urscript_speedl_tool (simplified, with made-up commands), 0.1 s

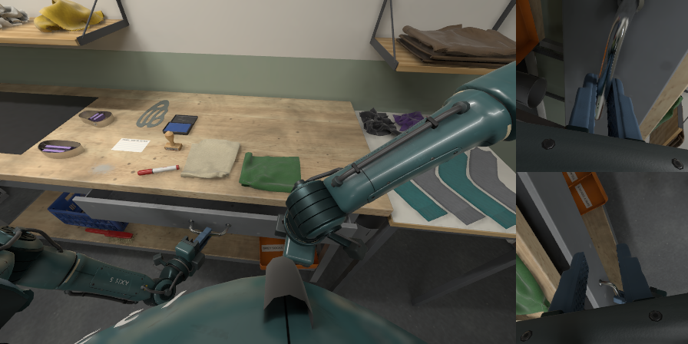R 78 433 210, 2 97 26, -23 26 -94, 30. L -165 634 334, 39 25 89, 9 -97 23, 12. Base. Head 6 46. Camera 1186, 0 72 70, 100 0 0

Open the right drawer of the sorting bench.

right: speedl(in_tool([0.000, 0.000, 0.000, 0.00, 0.00, 0.00]), a=5)
right: rq_move(186)
left: speedl(in_tool([-0.008, -0.004, -0.014, 0.00, 0.00, 0.00]), a=5)
left: rq_move(255)
set_base([0.000, 0.000, 0.00])
set_head([0.00, 0.00])
